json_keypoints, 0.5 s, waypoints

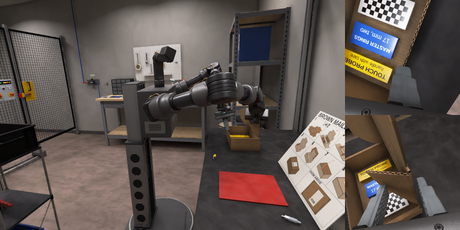R 607 -95 165, 25 72 -65, 95 -32 0, 45. L 469 40 86, 22 -15 -96, -97 -9 -21, 0. Base. Camera 281 -1149 476, -13 96 -24, 99 13 -5
{"right": {"points": [576.8, -181.7, 242.4, 576.0, -84.5, 164.8, 637.6, -105.6, 165.1]}, "left": {"points": [442.7, 58.2, 202.2, 459.1, 39.4, 84.4, 478.6, 41.3, 88.5]}, "base": [0.0, 0.0, 0.000]}

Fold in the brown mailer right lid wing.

{"right": {"points": [541.4, -236.2, 241.0, 557.9, -138.1, 164.3, 621.1, -176.9, 164.1]}, "left": {"points": [443.9, 58.8, 194.6, 458.8, 40.0, 76.6, 478.4, 41.8, 80.4]}}
